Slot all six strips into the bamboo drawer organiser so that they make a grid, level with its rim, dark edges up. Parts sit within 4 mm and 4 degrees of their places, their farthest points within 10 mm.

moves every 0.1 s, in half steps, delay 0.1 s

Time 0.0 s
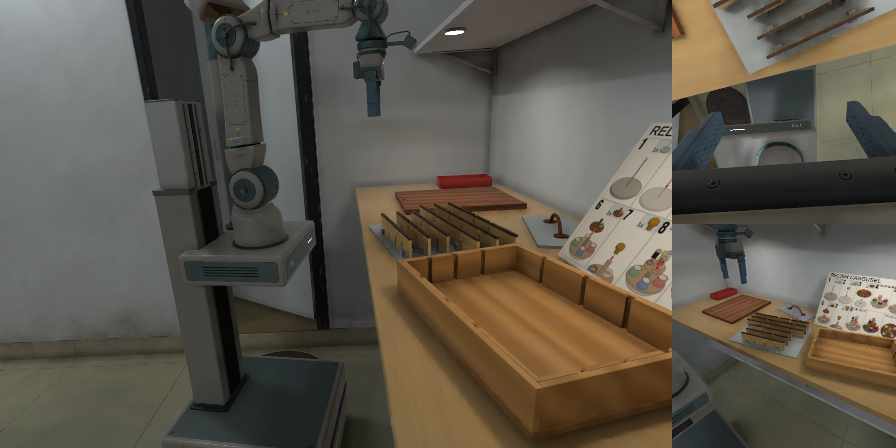C516 R525496486501600499482499402110e442444513

hold
B500500498
B500500492
B500500482
B500500472
B500500464
R499500497 B500500456
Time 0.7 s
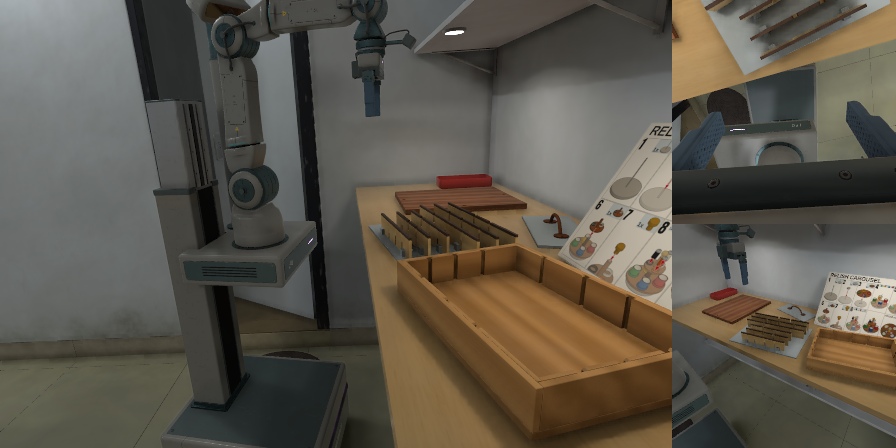C516 R523496480501600499476499403110e442444512

B500500449
B500500442
B500500437
B500500431
B500500426
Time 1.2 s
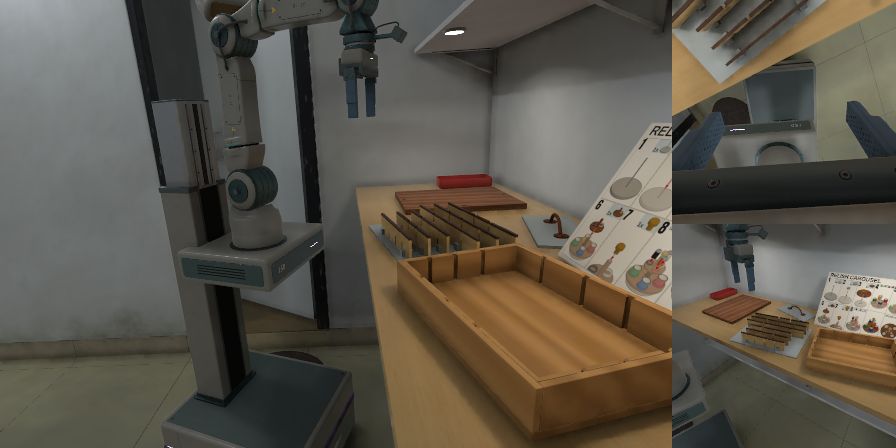C516 R514496461500600499457499410110e440444509

B500500422
B500500419
B500500416
R498500499 B500500414
B500500414
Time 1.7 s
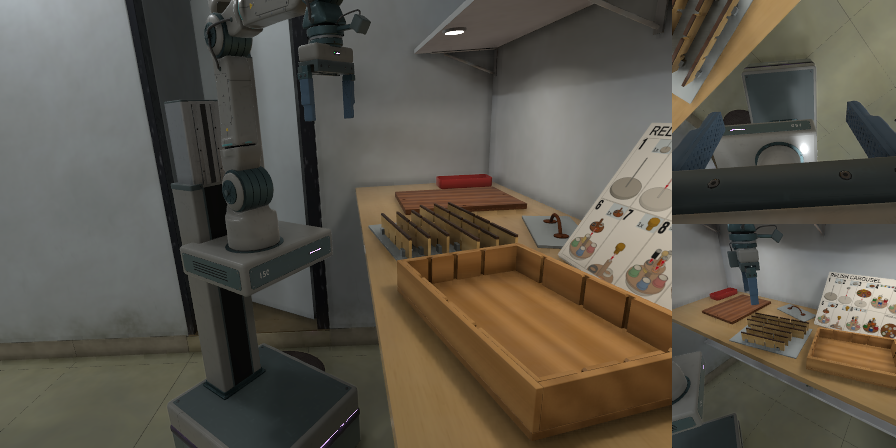C516 R494496438500600499433499426110e438444505

B500500415
B500500417
B500500419
B500500423
B500500427
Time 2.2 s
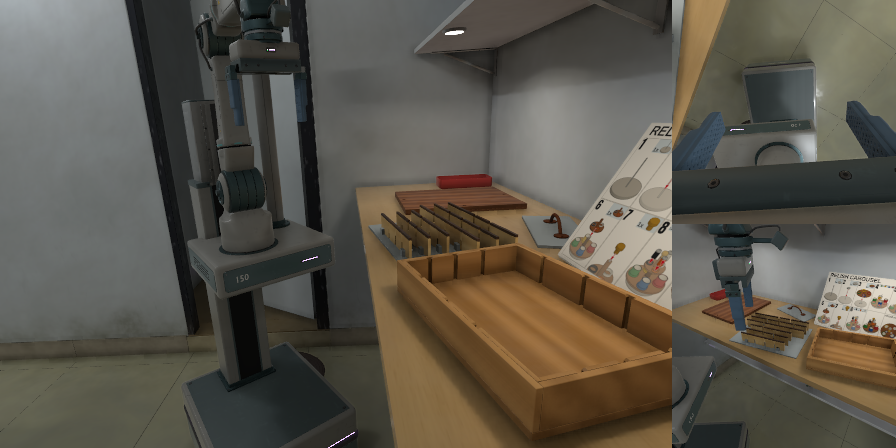C516 R468496422500600499413499450110e434444502

B500500432
B500500438
R502500501 B500500445
B500500452
B500500459
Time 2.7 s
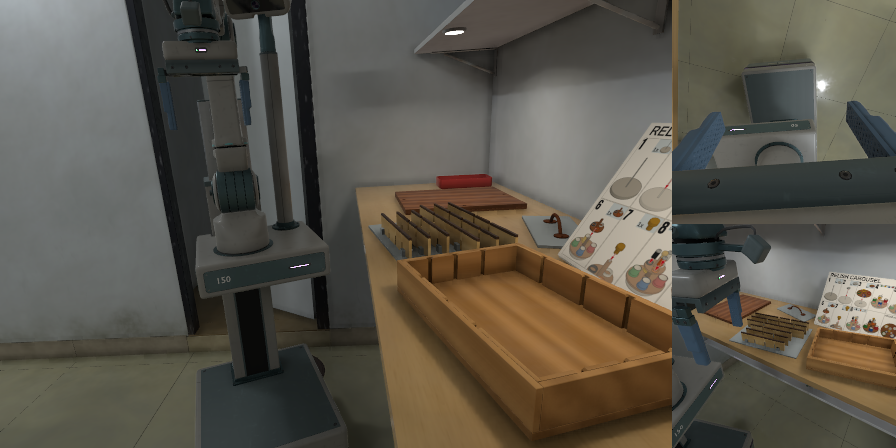C516 R447496415500600499405500470110e431444501

B500500467
B500500476
B500500485
R503500499
B507500499
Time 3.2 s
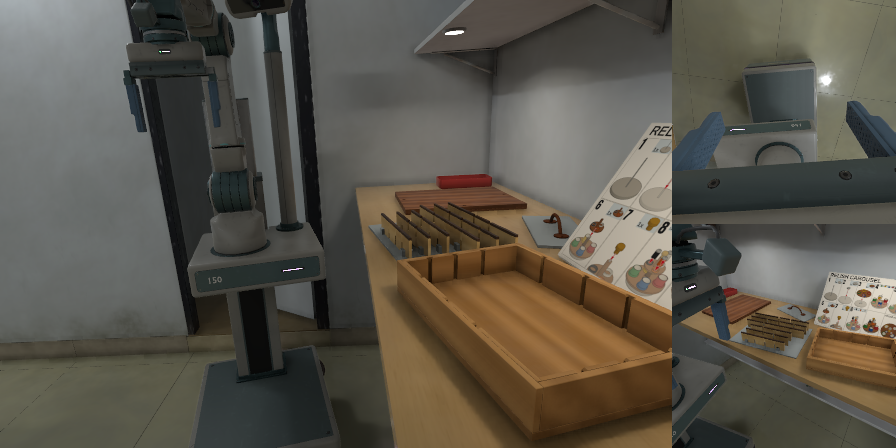C516 R435496414500600499402500481110e430444501

B519500501
B534500501
B546500500
B555500500
B560500500
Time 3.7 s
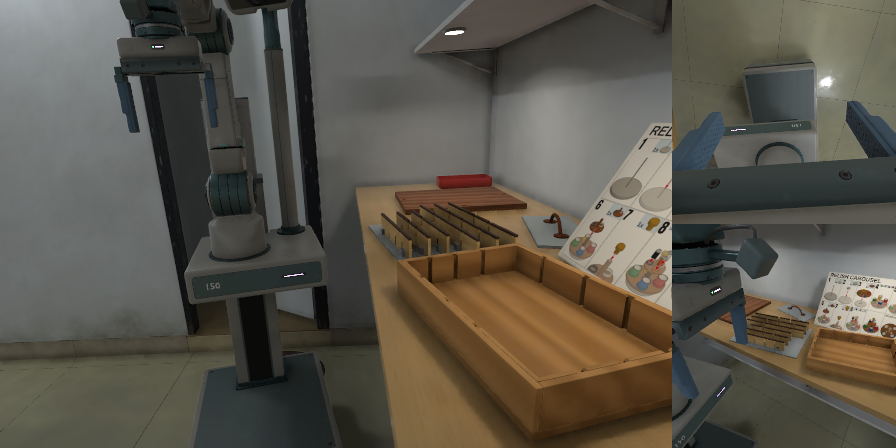C516 R438496398500600499402499481110e433444483

B562500500
B560500499
B554500499
R499498502 B544500499
B531500500
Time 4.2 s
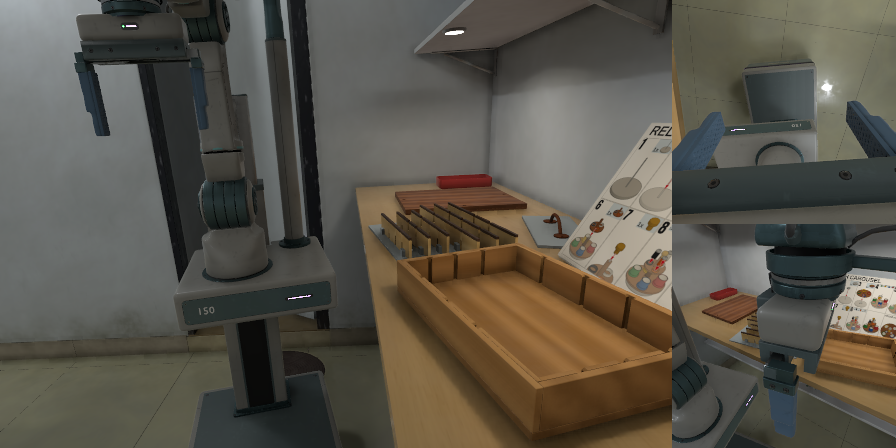C516 R444496368500600499402499481110e439444453

B517500500
hold
hold
hold
hold
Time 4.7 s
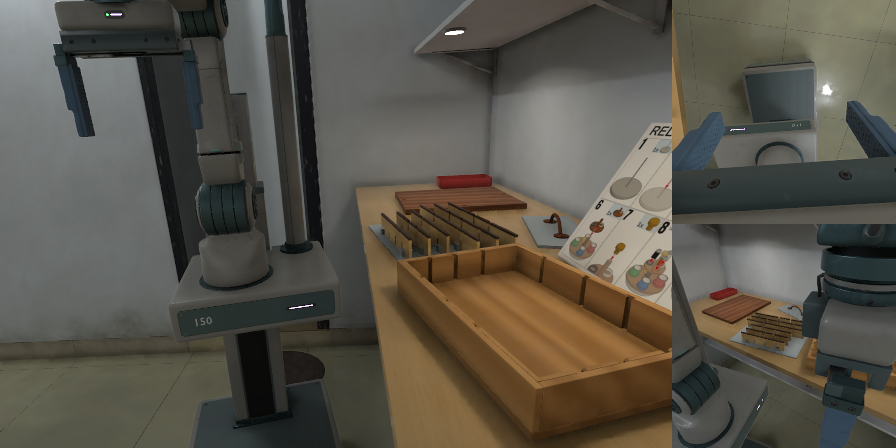C516 R445496362500600499402499481110e440444449

hold
hold
R516508515500498500460
R535516531500494500460
R553522547500484500460
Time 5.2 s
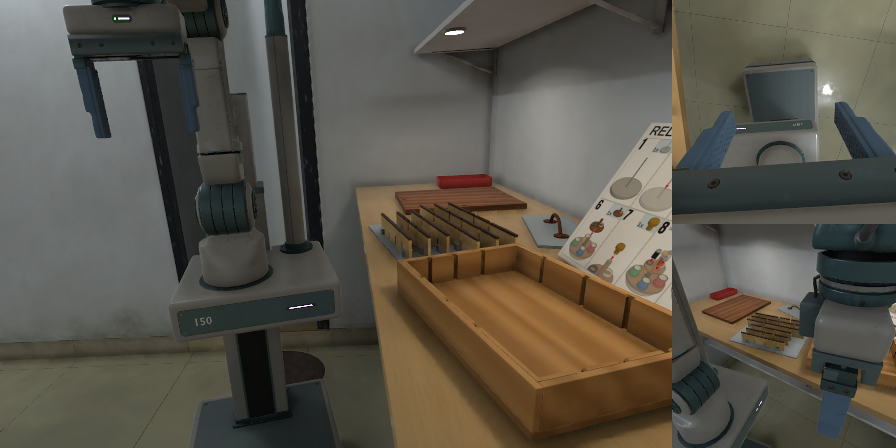C516 R449498365500600499402499479070e440444452

R563526554500472500460
R561526553500466500463
R555524548500462500500
R551524544500462500500
R549522543501462498500
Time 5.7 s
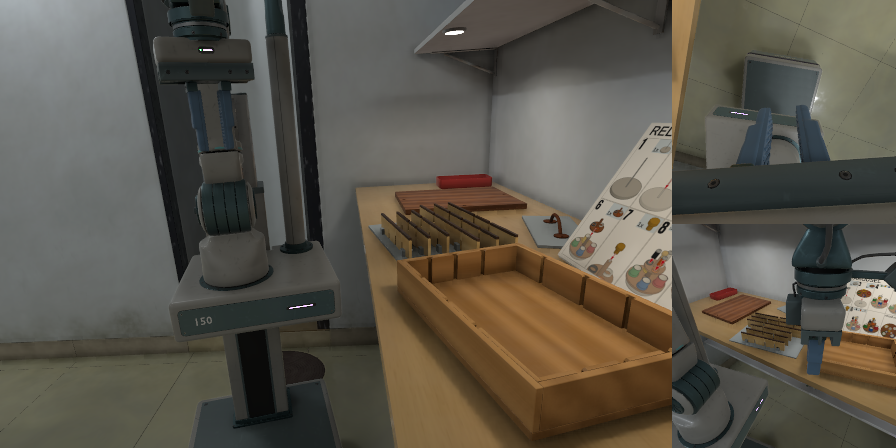C516 R464504378499600499413499450021e438445462

R549522543501462498500
R549522543500462500500
R551522544500462500500
R549522545500462500500
R549522543501462498500
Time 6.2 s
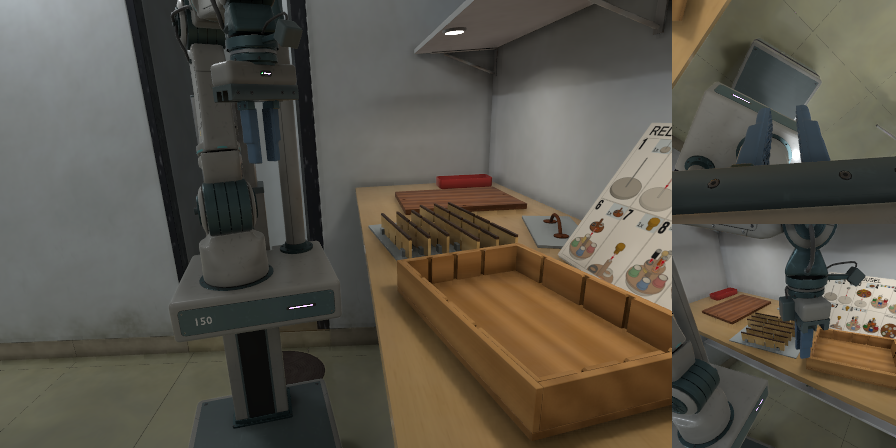C516 R478511389500600499436499423021e435446467

R549520543501462498500
R549522543500462500500
R549522543500462500500
R549522543500462500500
R551522544501464498500
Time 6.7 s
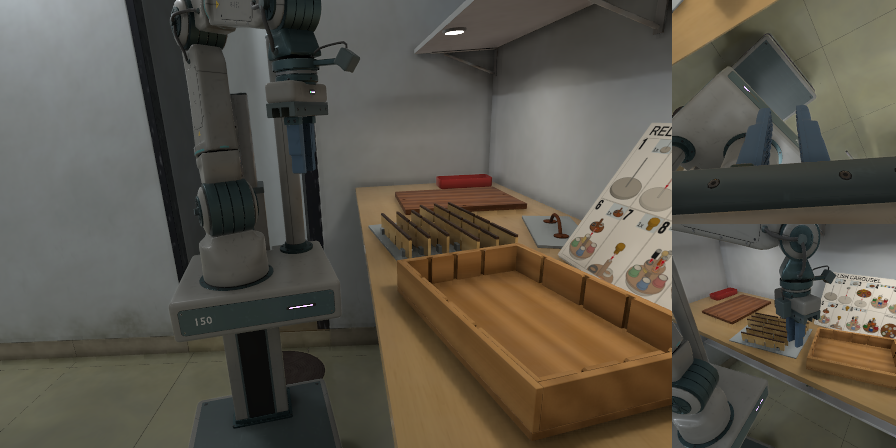C516 R491516401500600499466499406021e434446467

R551522544501464498500
R549522543500462500500
R549522543500462500500
R549522543500462500500
R549522543501462498500
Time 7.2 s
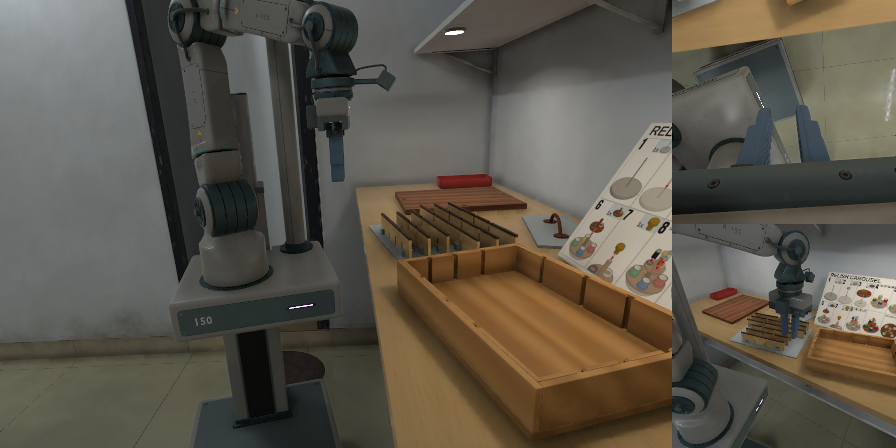C516 R504522412500600499501499400021e435445463

R549522543501462498500
R549522543500462500500
R551522544500462500500
R551522544501462498500
R549522543501462498500
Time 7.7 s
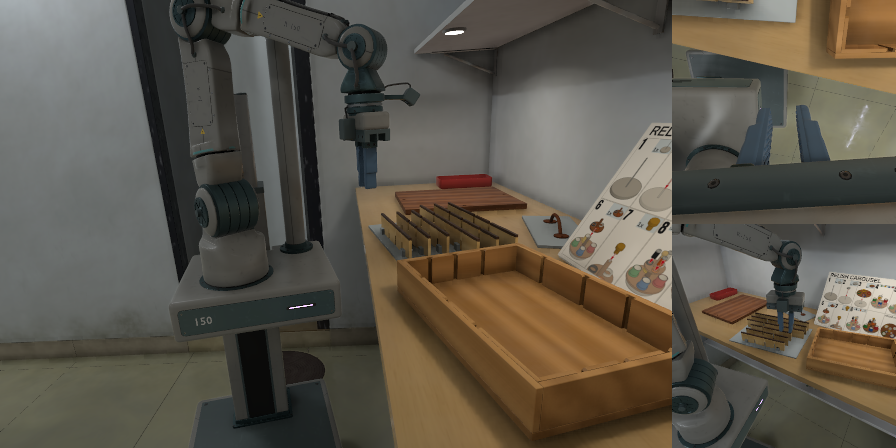C516 R516528423500600499532499405021e439444458

R549522543500462500500
R549522543500462500500
R549522543500462500500
R548522544501464498500
R549522543501464498500
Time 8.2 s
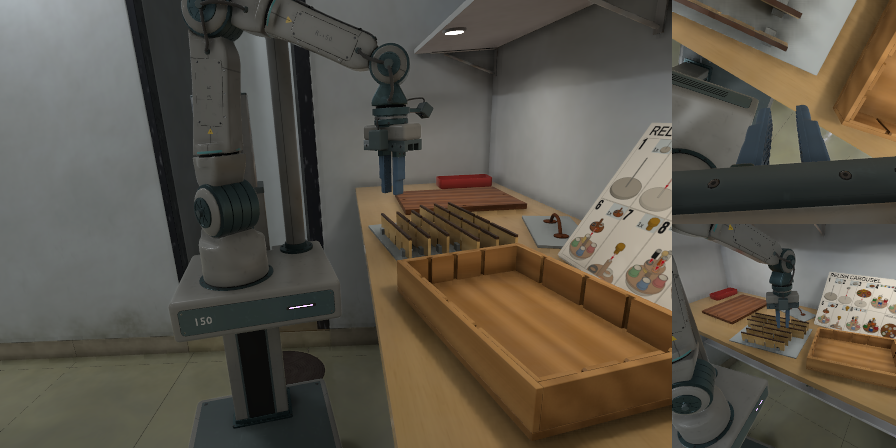C516 R531534435501600499565499424021e450444448

R549522543500462500500
R549522543500462500500
R551524544501462498500
R551522544501462498500
R549522543500462500500
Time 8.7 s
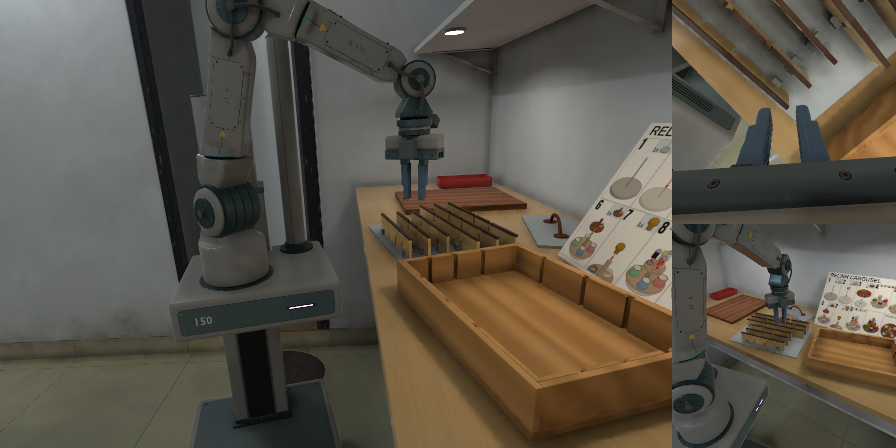C516 R544540447501600500587499451021e464447440

R548522544500462500500
R548522544500462500500
R549522543501462498500
R549524543501462498500
R549524543500462500500
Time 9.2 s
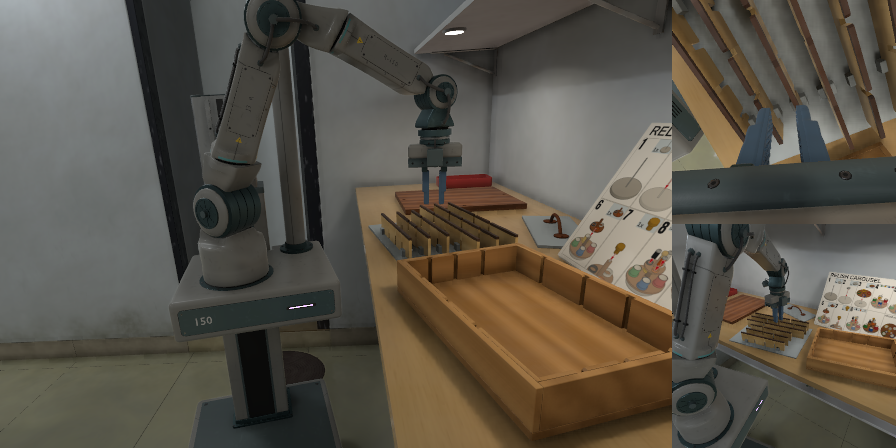C516 R556546457501600500598499481021e477452436

R551524546500464500500
R558526551500466500500
R563528554501470498500
R554524546501482498500
R538518533500492500500
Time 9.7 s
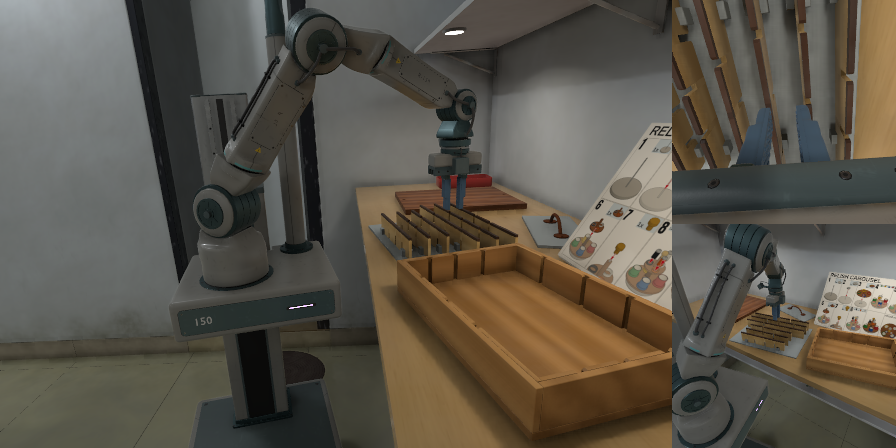C516 R573553471500600500599500513021e498465435

R520508517
hold
R500498500501500498500
hold
R499502502
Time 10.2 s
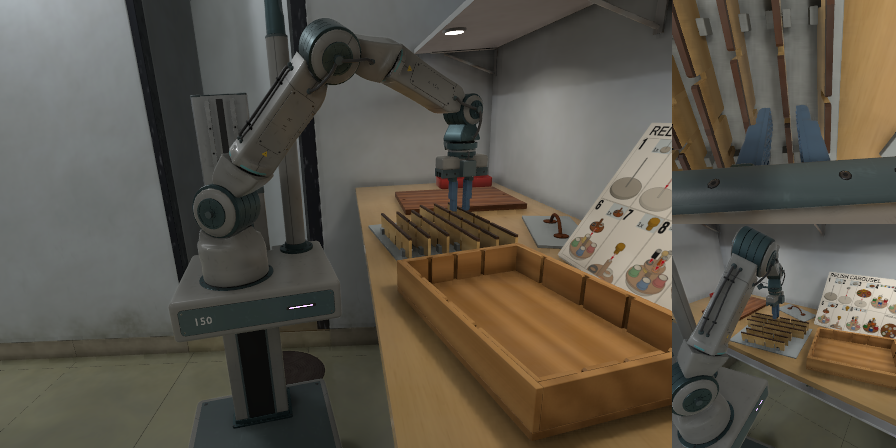C516 R575554473500600500599500514021e501467436

R499514502501500498500
R500530504
R501540503
R501542503
R500538500
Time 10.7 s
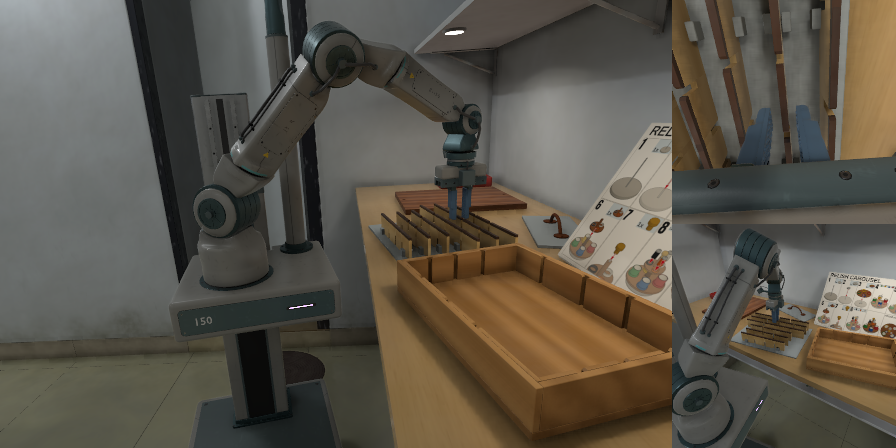C516 R575562474501600500599499514021e503469436

R500530500
R500518500
R498508499
hold
hold
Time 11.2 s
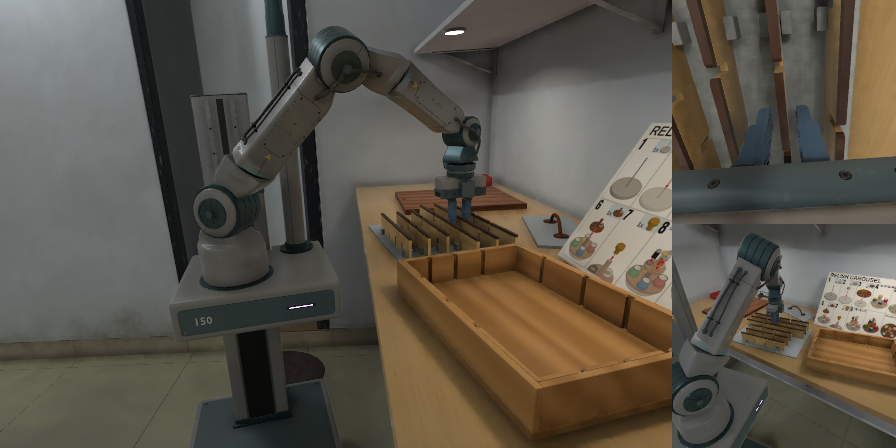C516 R575567474501600500599499514021e505470436

R500498500500500500479
hold
hold
R500500500
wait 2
R500478500
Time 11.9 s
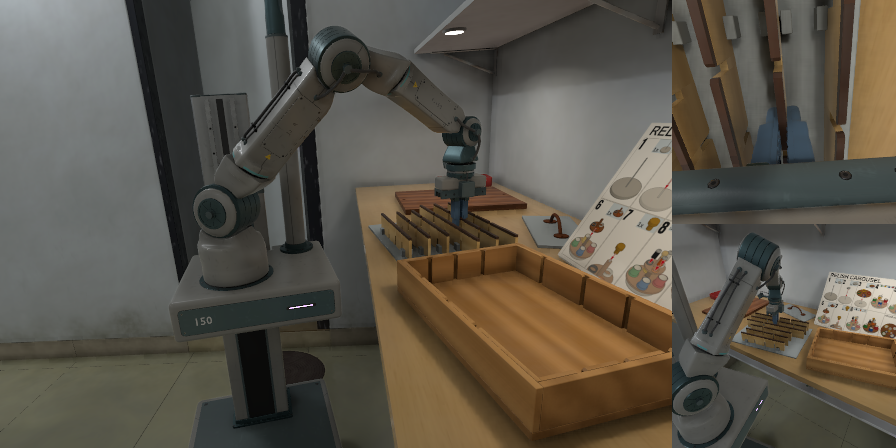C516 R575566474501600500599499514005e505470436

R500454500
R500432500
R499424494
R495430478500502500500
R489444458500508500500
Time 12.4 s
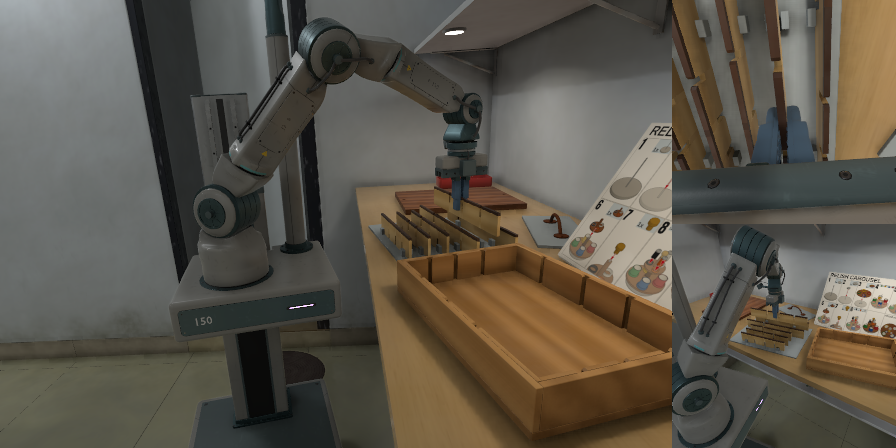C516 R575550472501600500599499513005e499465436

R488466443500520500500
R488482440500532500500
R487492445500538500500
R488496452500538500500
R490498456500538500500
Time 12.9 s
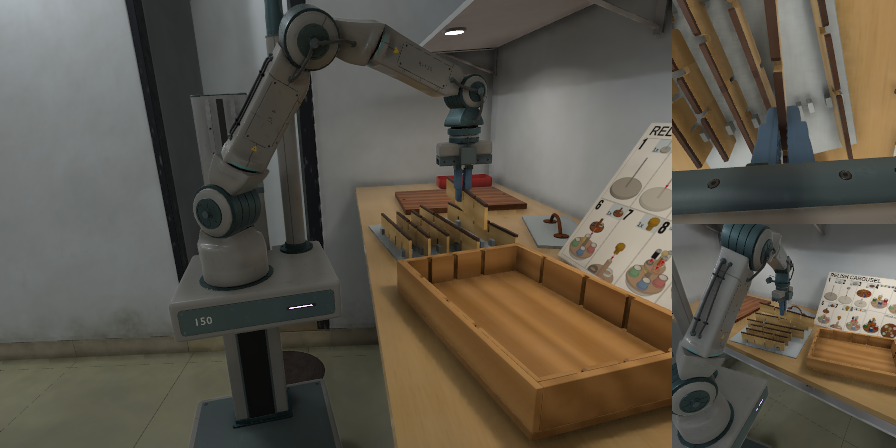C516 R572545458502600500599498486005e491460433

R491500459500538500500
R489500458500540500500
R490500456500540500500
R490500456500538500500
R490500456499538502500
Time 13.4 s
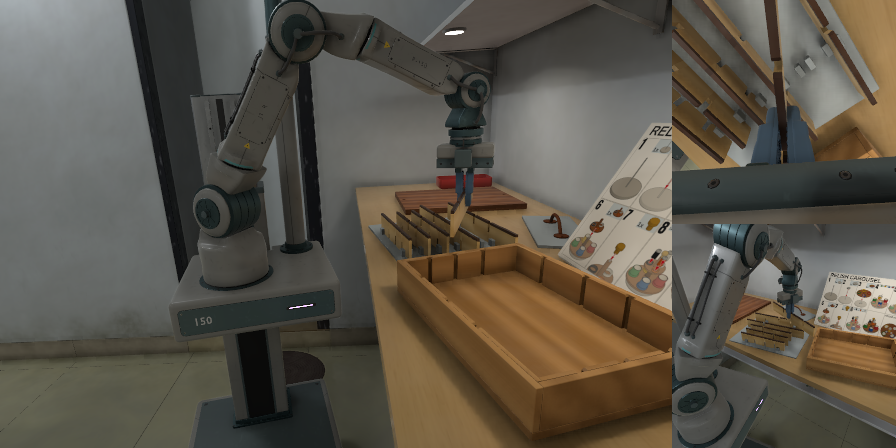C516 R569546447502600500588499452005e487458431

R489498458500538500500
R489500458500538500500
R490500456500538500500
R490498456500538500500
R490498456500538500500
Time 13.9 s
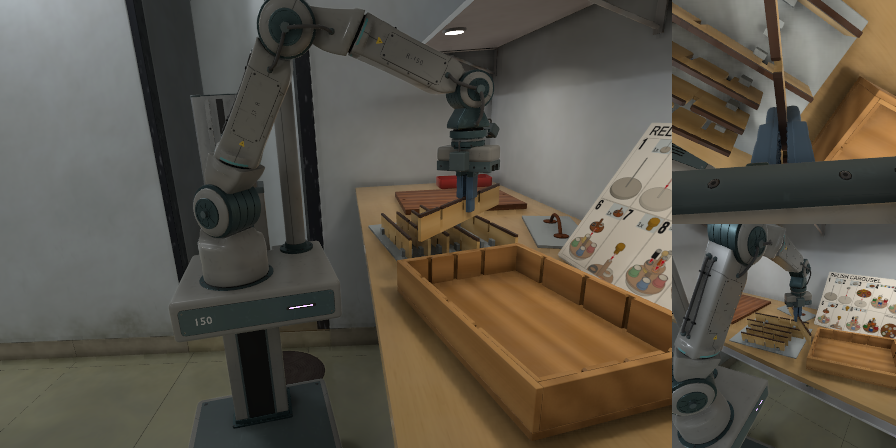C516 R566545435502600500565499424005e483456430

R489498458502538501500
R489500458501538503500
R490500456499538502500
R490500456500538500500
R490500456500538500500
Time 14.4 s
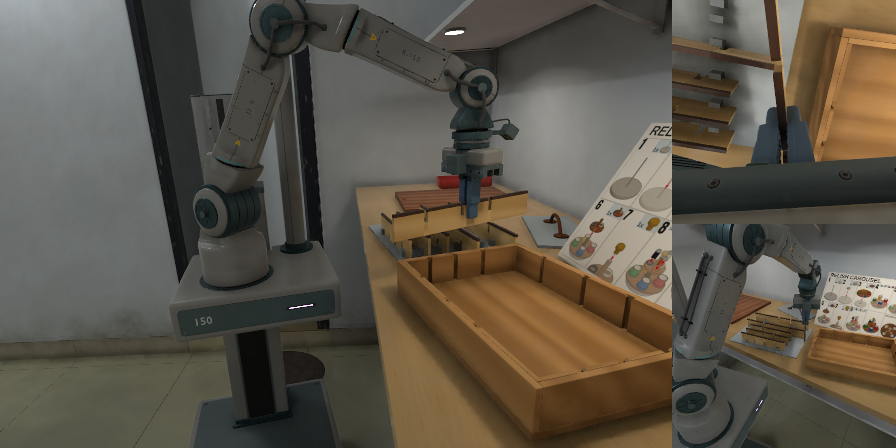C516 R564545423501600500535500406005e481456429

R490498456500538500500
R491498459500538500500
R489498458500538500500
R490500456502538501500
R490500456502538501500
